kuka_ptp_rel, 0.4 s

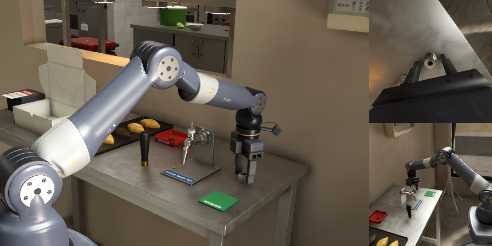R joints 26 61 47 0 72 -166, 617 -266 23, 0 1 -100, -64 -77 -1, 54. Torso joints 483. Base. Camera -499 -627 576, 85 42 -33, 46 -89 3

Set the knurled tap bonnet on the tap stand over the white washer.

PTP_REL {A1 0.02, A2 0.53, A3 0.18, A4 0.00, A5 -0.71, A6 -0.02}
